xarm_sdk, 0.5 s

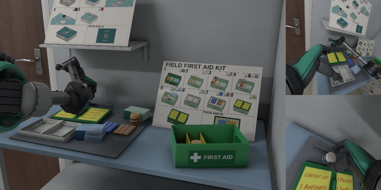R 740 -198 60, 0 0 -100, 93 -36 0, 39, tips 15 19 124, 23 74 125, 6 72 126, -10 40 62, -21 40 56. L 439 34 289, -10 -83 -55, -98 17 -7, 96, tips 15 12 123, 21 -106 124, 4 -106 125, -13 -107 122, -28 -104 102. Base. Camera -598 -711 507, 94 16 -29, 16 -99 -1
right.set_servo_cartesian([740.0, -197.6, 60.4, 179.9, -0.1, 69.0])
right.set_gripper_position(344)
right.move_thumb(15.0, 19.0, 124.2)
right.move_index(23.4, 73.6, 125.2)
right.move_middle(5.8, 72.1, 125.5)
right.move_ring(-9.7, 40.2, 61.7)
right.move_little(-21.3, 40.2, 55.7)
left.set_servo_cartesian([438.6, 34.1, 289.3, -172.9, -56.3, -105.8])
left.set_gripper_position(850)
left.move_thumb(15.0, 12.0, 123.1)
left.move_index(21.1, -105.6, 124.2)
left.move_middle(4.0, -106.2, 125.3)
left.move_ring(-12.6, -106.9, 121.5)
left.move_little(-28.1, -104.4, 102.2)
base.move(0.0, 0.0, 0.0)

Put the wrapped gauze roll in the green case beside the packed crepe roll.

right.set_servo_cartesian([739.9, -197.6, 60.5, 179.9, -0.1, 69.0])
right.set_gripper_position(407)
right.move_thumb(15.0, 16.0, 124.2)
right.move_index(23.4, 77.2, 125.2)
right.move_middle(5.9, 77.0, 125.6)
right.move_ring(-9.7, 40.2, 63.7)
right.move_little(-21.3, 39.2, 58.7)
left.set_servo_cartesian([438.5, 34.0, 289.4, -172.8, -56.3, -105.8])
